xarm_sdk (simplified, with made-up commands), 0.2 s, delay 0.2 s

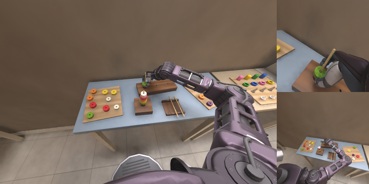R 546 -151 934, 2 33 -94, 100 2 3, 38, tips 12 14 104, 20 64 105, 5 65 106, -9 35 53, -18 33 48. Base. Camera 127 -18 1354, 64 -13 -76, -20 -98 0
arm.set_servo_cartesian([545.5, -151.2, 933.7, 178.4, -19.1, 91.7])
arm.set_gripper_position(401)
arm.move_thumb(12.1, 13.9, 104.4)
arm.move_index(19.7, 64.1, 105.3)
arm.move_middle(5.1, 65.1, 105.7)
arm.move_ring(-8.7, 35.0, 53.1)
arm.move_little(-18.0, 32.9, 48.1)
base.move(0.0, 0.0, 0.0)

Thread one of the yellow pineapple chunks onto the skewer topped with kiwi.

arm.set_servo_cartesian([533.5, -224.1, 954.5, 178.3, -19.3, 91.6])
arm.set_gripper_position(421)
arm.move_thumb(12.3, 13.5, 104.5)
arm.move_index(19.7, 65.2, 105.3)
arm.move_middle(5.1, 65.4, 105.7)
arm.move_ring(-8.3, 33.9, 54.9)
arm.move_little(-17.8, 32.3, 49.3)
base.move(-0.1, 0.0, 0.0)
